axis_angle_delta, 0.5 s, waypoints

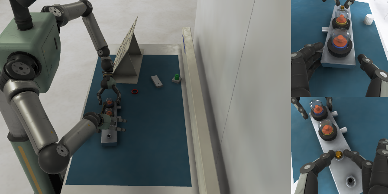R 350 -30 982, 19 66 -73, 96 -27 0, 17, tips 0 -19 145, 23 88 140, 0 16 147, -23 93 137. L 328 171 943, 10 -86 -50, -99 -12 0, 84, tips 0 51 145, 23 -43 147, 0 -51 146, -23 -51 147. Base. Camera 583 -1103 2095, -3 75 -66, 100 2 -1

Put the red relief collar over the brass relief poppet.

right position: -0.1 0.0 4.0; rotation: 0.91 -0.41 -0.06 1.8; gripper: 2.7; thumb: 0.0 -0.5 -0.1; index: 0.0 1.3 -1.0; middle: 0.0 0.6 -0.1; ring: 0.0 0.6 -0.4
left position: 0.1 0.0 9.4; rotation: 0.99 0.14 -0.01 9.1; gripper: 9.7; thumb: 0.0 0.6 0.0; index: 0.0 -1.3 0.0; middle: 0.0 -0.6 0.0; ring: 0.0 -0.6 0.0
base: 0.0 0.0 0.0
